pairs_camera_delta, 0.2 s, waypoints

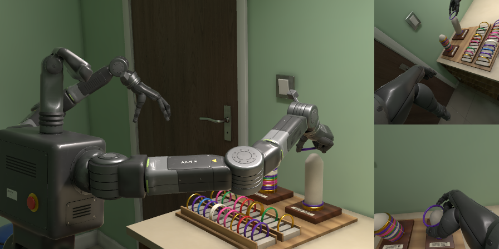R 393 74 1663, -15 63 76, 96 -10 27, 43, tips 15 7 125, 15 84 125, 7 45 62, -10 42 56, -22 41 51. L -131 -22 1910, 4 98 22, -99 6 -9, 96, tips 15 12 123, 21 -106 124, 4 -106 125, -13 -107 122, -28 -104 102. Base. Camera 691, -3 -97 -22

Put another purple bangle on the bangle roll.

R: position x=+13 y=+2 z=-1 rotation rx=+2.9 ry=+0.3 rz=+1.5 grip=-15 thumb thumb_x=+1 thumb_y=+13 thumb_z=+0 index index_x=+1 index_y=-11 index_z=+0 middle middle_x=+0 middle_y=-1 middle_z=+1 ring ring_x=+0 ring_y=+0 ring_z=+0 little little_x=+1 little_y=+0 little_z=+0 | L: position x=+0 y=+0 z=+0 | base forward=+0 left=+0 turn_left=+0.0
